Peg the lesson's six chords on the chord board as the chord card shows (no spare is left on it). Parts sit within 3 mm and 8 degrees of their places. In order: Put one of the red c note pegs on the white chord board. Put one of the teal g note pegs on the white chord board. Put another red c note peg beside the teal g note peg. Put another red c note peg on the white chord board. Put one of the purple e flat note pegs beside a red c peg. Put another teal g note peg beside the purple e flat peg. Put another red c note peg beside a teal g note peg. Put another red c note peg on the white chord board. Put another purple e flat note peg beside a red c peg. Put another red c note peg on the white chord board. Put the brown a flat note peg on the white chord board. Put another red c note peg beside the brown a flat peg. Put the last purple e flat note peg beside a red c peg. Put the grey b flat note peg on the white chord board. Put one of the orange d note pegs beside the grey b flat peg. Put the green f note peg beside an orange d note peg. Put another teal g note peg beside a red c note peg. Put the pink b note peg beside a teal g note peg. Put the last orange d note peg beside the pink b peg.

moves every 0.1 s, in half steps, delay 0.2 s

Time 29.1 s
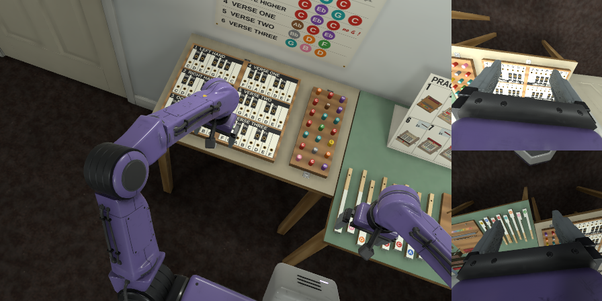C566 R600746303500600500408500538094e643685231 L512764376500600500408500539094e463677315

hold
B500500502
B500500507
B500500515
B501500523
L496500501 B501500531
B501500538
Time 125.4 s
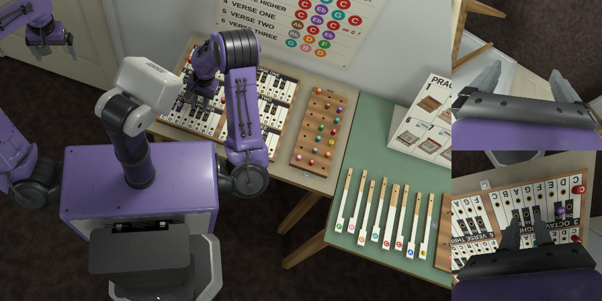C566 R507808423493598481406500534029e525682389 L393764440500600500400500493094e376677364

R631500449
R630500448
R629500446
R630500443
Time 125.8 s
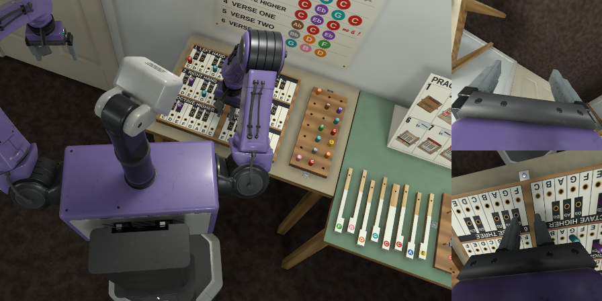C566 R532808413492598481406499534029e538679385 L393764440500600500400500493094e376677364

R629500441
R628500440
R627500438
R627500435
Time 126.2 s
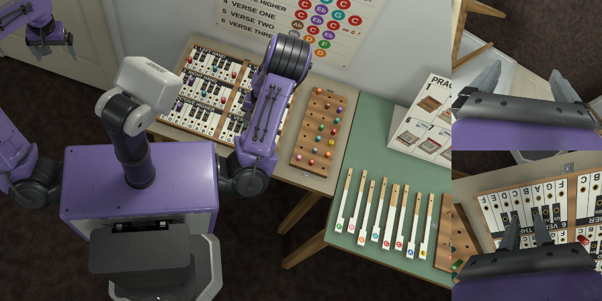C566 R551808405492598481406499534029e551678379 L393764440500600500400500493094e376677364

R626500434
R625500432
R622500431
R618500432
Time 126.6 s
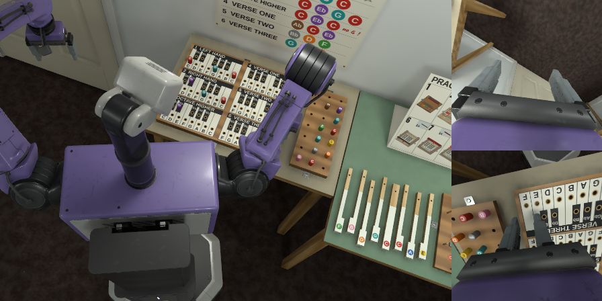C566 R573808394492598481406499534029e562678372 L393764440500600500400500493094e376677364

R609502433
R589508446
R562516463e523518499
R535518480e512516511
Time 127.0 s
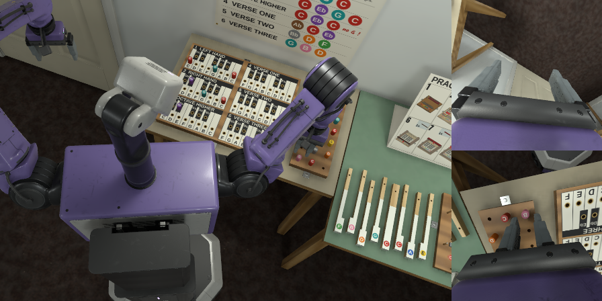C566 R592808382492598481406499534029e571679364 L393764440500600500400500493094e376677364

R516512492e503510512
Re500504504
R502500499499500498500
hold
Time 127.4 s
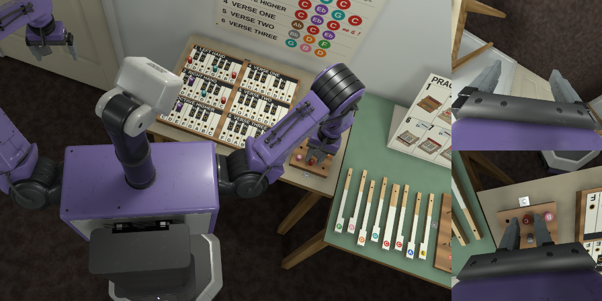C566 R598811378493598481406500534029e573682366 L393764440500600500400500493094e376677364

hold
R502510499
R502520499
R502530499
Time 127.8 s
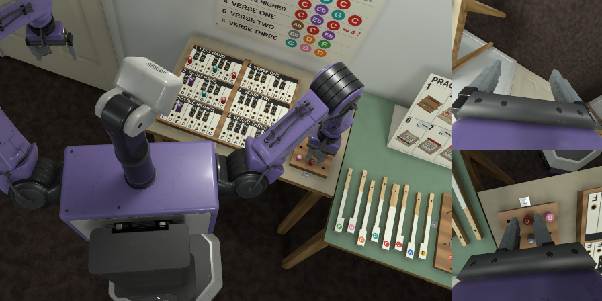C566 R598811378493598480406500534029e573682366 L393764440500600500400500493094e376677364

R501530502
R500526500
R500516500
R500508500
